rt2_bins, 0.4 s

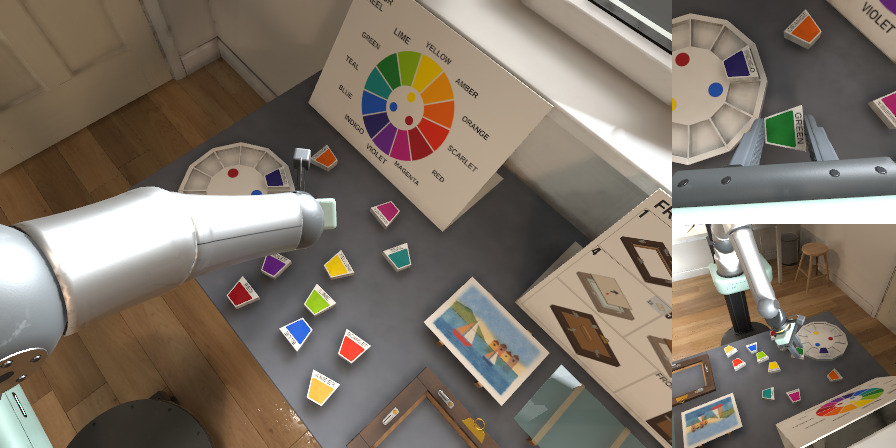R 657 106 73, 33 37 -87, 78 -62 3, 42. Camera 457 -178 771, 29 30 -91, 76 -65 3

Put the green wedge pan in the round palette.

0 111 141 128 126 125 70 180
